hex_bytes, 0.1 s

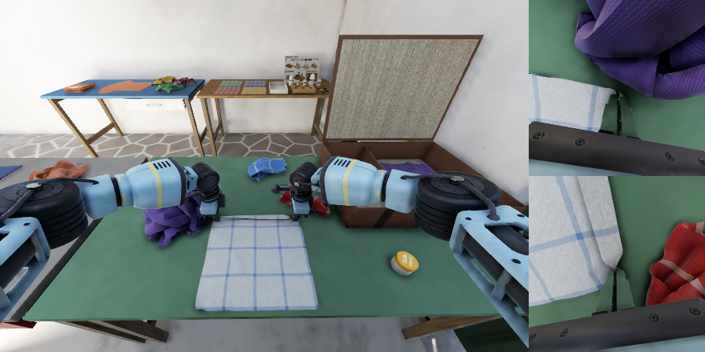R 118 562 400, -1 100 0, 0 0 100, 2. L -180 562 398, 1 100 0, -1 0 100, 2. Base. Head 0 41. Camera 1375, 0 66 75, 100 0 0

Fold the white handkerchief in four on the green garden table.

8007DF7B37DE8047FFF317FF7D97B37DB7FB801F34800800800800800
